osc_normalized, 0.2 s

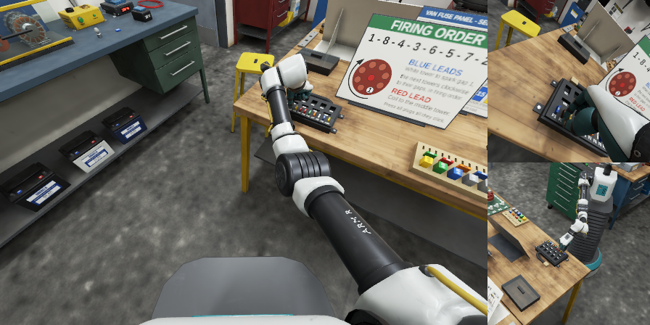R 727 -202 60, 4 -3 -100, 83 -55 5, 0, tips 15 38 124, 17 51 124, 6 44 74, -10 40 66, -21 39 60. Base. Camera 104 -3 530, 59 -1 -81, -1 -100 0

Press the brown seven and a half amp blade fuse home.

[-0.003, 0.000, -0.010, 0.000, 0.000, 0.000, 1.00, 0.000, 0.000, 0.000, -0.005, 0.022, 0.010, 0.000, 0.000, 0.000, 0.000, 0.000, 0.000, 0.000, 0.000, 0.000, 0.000, 0.000, 0.000]
